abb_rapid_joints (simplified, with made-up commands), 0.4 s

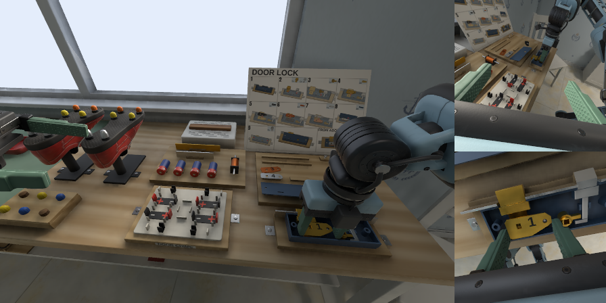R joints -10 126 46 133 -75 70 84, 400 -253 46, 0 1 -100, -30 -95 -1, 63. L joints 86 39 -12 107 -63 83 -31, 495 168 250, 1 -96 -26, -100 -1 1, 110. Torso joints 262. Base. Camera 242 -19 398, 79 -18 -59, -22 -98 0
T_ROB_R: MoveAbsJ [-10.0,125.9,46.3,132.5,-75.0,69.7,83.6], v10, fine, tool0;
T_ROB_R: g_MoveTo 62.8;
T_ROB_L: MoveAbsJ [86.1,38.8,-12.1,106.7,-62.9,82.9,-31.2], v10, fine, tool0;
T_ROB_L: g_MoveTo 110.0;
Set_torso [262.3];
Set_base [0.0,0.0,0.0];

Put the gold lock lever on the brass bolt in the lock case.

T_ROB_R: MoveAbsJ [-11.1,126.3,45.6,132.7,-76.6,68.4,84.2], v30, fine, tool0;
T_ROB_R: g_MoveTo 52.8;
Set_base [-0.2,-0.1,0.0];
